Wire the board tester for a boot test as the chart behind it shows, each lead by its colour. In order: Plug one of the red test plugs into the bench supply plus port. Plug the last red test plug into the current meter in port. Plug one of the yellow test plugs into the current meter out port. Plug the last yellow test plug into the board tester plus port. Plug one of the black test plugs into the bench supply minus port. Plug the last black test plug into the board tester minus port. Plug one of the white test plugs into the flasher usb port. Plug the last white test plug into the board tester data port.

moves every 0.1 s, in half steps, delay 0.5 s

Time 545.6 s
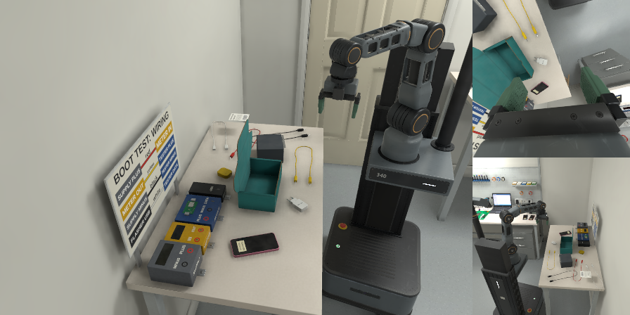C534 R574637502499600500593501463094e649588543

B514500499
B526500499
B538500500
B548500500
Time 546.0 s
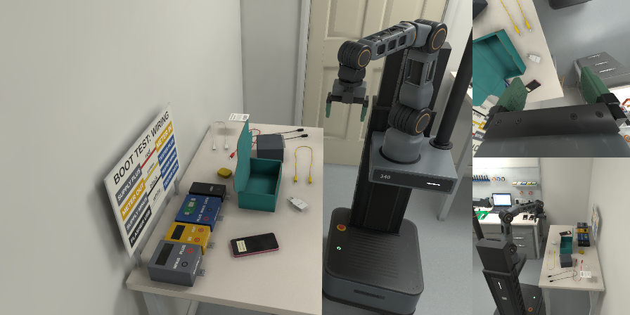C534 R578637497499600500595501469094e650588543

B556500500
B561500500
B563500500
B563500500
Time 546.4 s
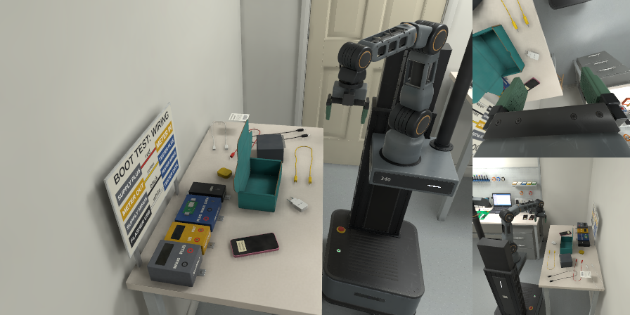C534 R575636490499600500595501469094e647588533

B561500500
B556500500
B548500500
B538500500
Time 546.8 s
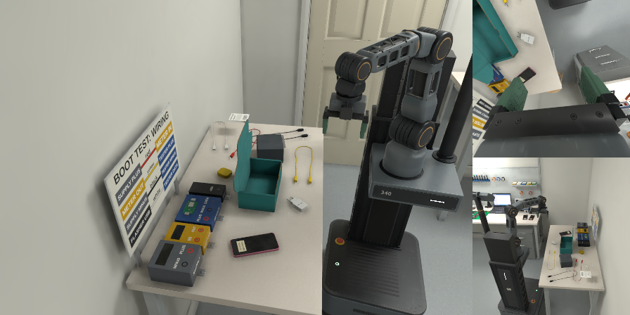C534 R567637466499600500595501469094e638588509

B526500500
B514500500
B505500498
B501500494
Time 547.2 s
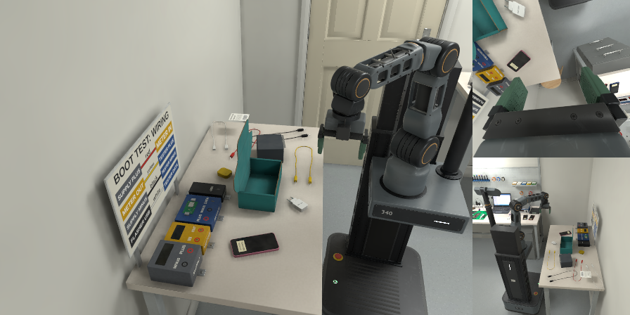C534 R559637442499600500595501469094e631588485

B501500486
B502500478
R499500502 B503500470
B504500464
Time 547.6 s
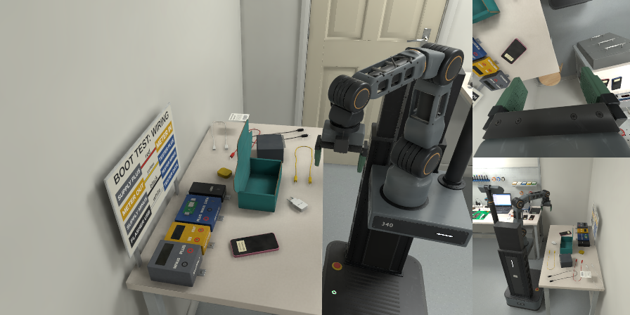C534 R556637433499600500595501469094e628588478

B505500457
B506500451
B507500445
B507500440
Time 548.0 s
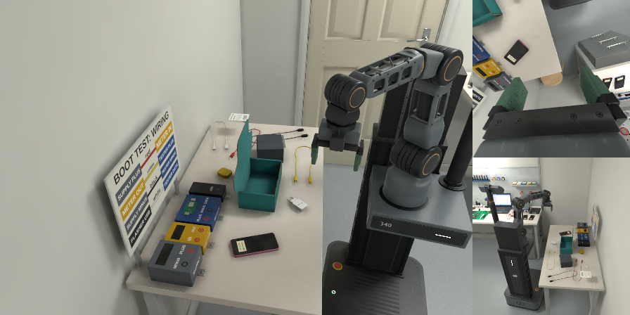C534 R553637436499600500593501464094e627588478

B508500436
R499500502 B509499431
B509499426
B509499422
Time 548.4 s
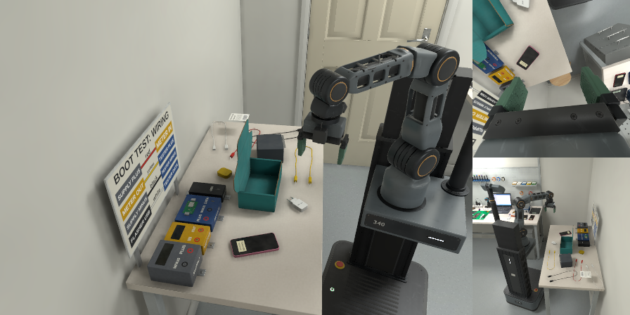C534 R544636447499600500588501452094e623588478

B509499420
B510499417
B510499417
B511499415
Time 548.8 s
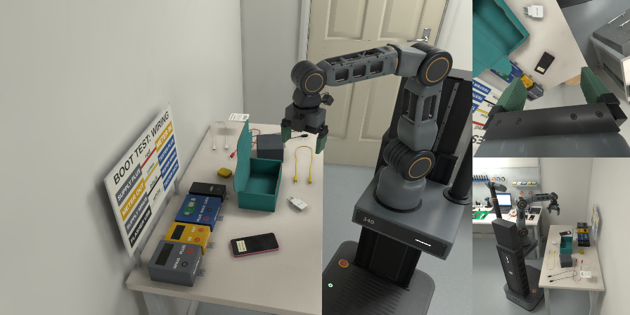C534 R535637463499600500576501436094e618588479

B510499415
B510499416
B510499417
B510499419
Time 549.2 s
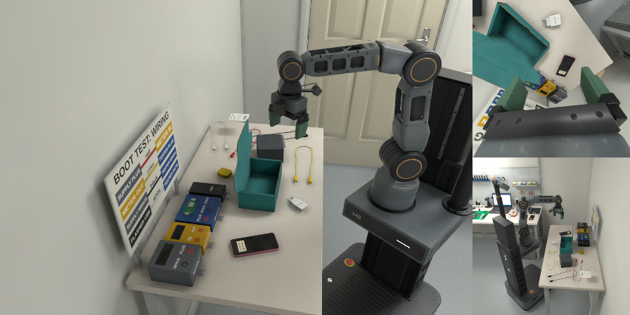C534 R528637486499600500559501419094e613588481

B509499421
B509499425
B509499428
B508499433
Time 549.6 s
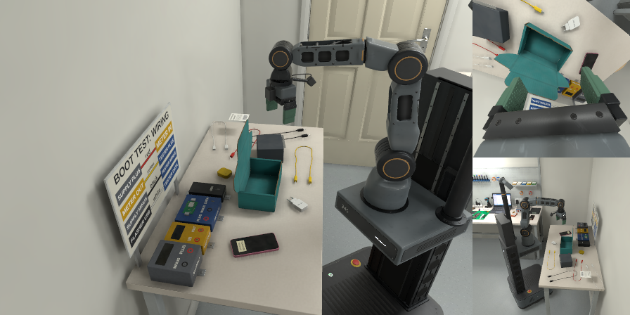C534 R527637508499600500539501408094e609588483

B507499438
B507499442
B507499448
B506499455
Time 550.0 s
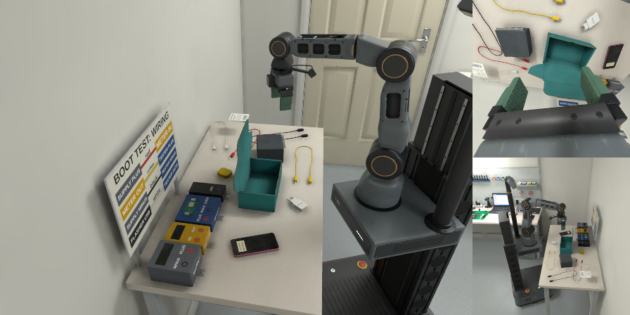C534 R532636533500600501513501401094e603588488

B504499461
B503499468
B503499475
R498500499 B502500481
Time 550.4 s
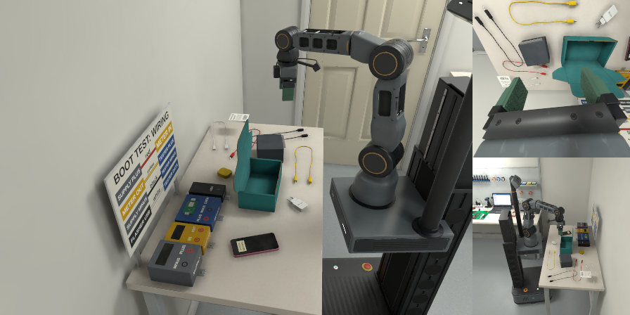C534 R539637550500600501495501400094e601588492

B501500489
hold
R498500499
R498500499
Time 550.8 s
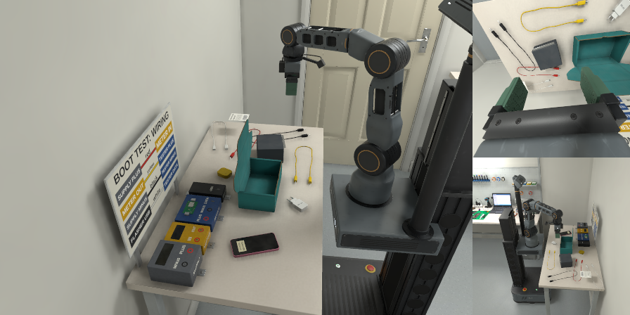C534 R545637559500600501484501401094e600588495

hold
hold
R482516503492508498460
R465534506483518495460
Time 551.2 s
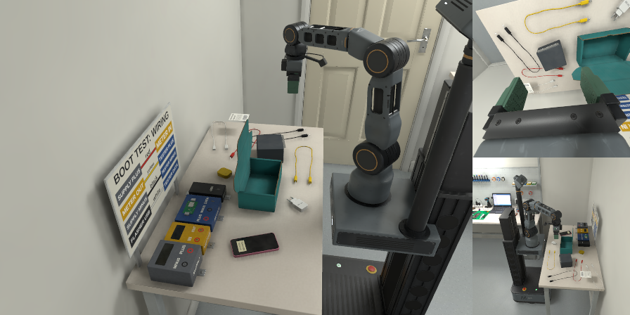C534 R546637561500600501481501402094e600588495

R446550510473530492460
R436556511468540490500
R431560512466546487500
R434558511469546486460
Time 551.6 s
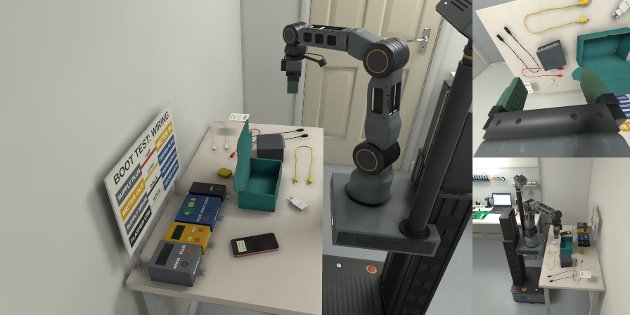C534 R545638561500600499479499402094e599588497

R439554506471548487460
R439554506471548487460
R439556508469548484466
R439556508471548485500
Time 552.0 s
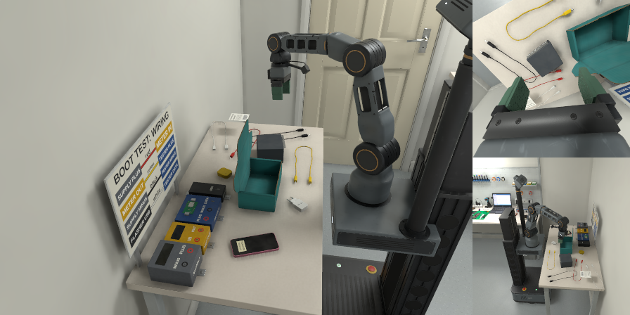C534 R531650564504597475452481415078e585594512

R439554508473548485500
R439554508473548485500
R436558511471550485500
R435560513471550487500
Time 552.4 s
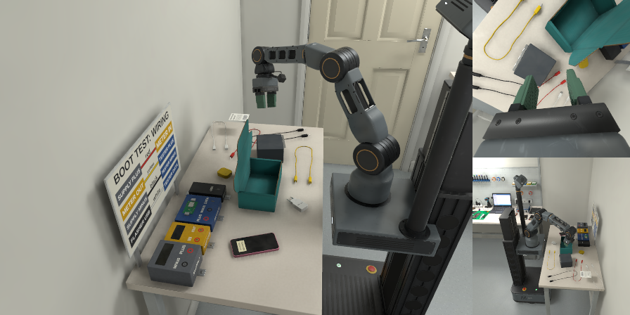C534 R518662565502588453423471444042e573605526

R433562514471550487500
R432566516471550487500
R434574515470548488500
R439580514468546488500
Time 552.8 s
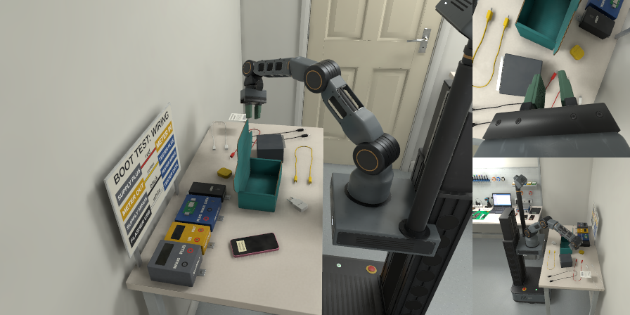C534 R504674567492577436405474481026e564619536

R455576511471538487500
R470570507476530488500
R486554504485518493500
R493540502492508498500
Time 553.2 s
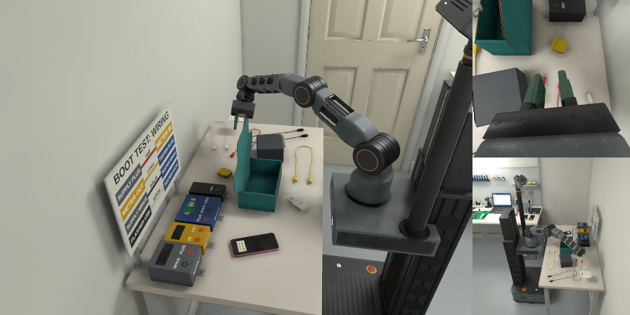C534 R490689570474563427404485522026e557638544

R497520501498504499500
hold
R500500500
hold
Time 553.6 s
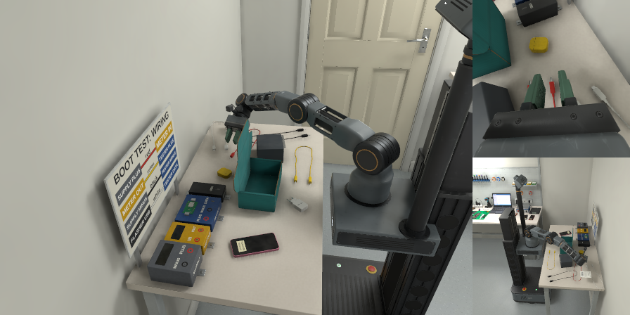C534 R483704571462552423410499544026e555654547

R501502498
R508516494503498499500
R511532491
R509534492
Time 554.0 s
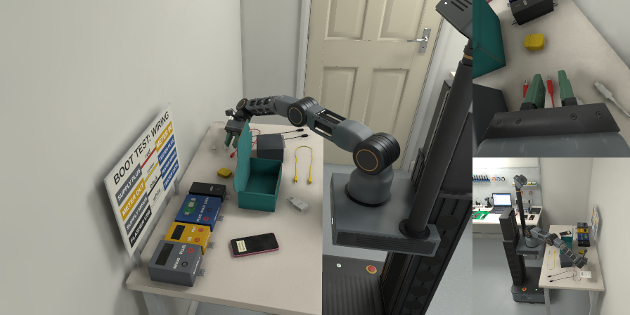C534 R483707571461551424411500546026e555656548

R503526497
R500520500
R500514500
R500506500
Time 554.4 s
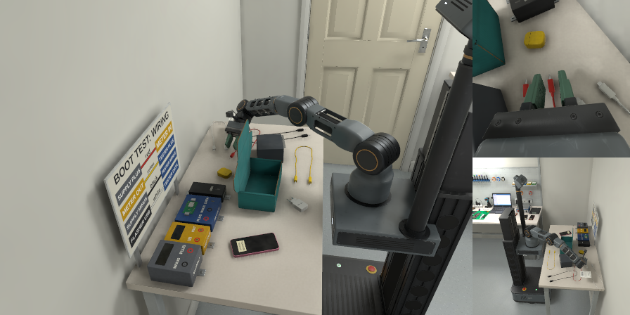C534 R484710570462552424411500545026e555655548

hold
hold
R500500500501500498474
hold
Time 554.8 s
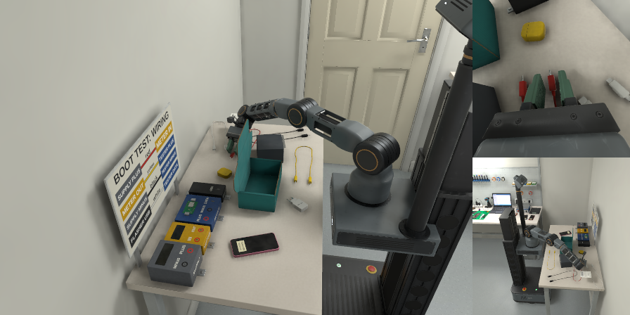C534 R484715570462552424411500545026e555657548

hold
hold
hold
hold
hold
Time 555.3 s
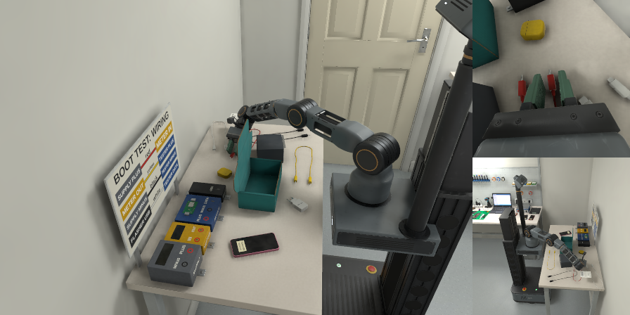C534 R484715570462553424411500545026e555657548

hold
hold
hold
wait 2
R501476498501500503500
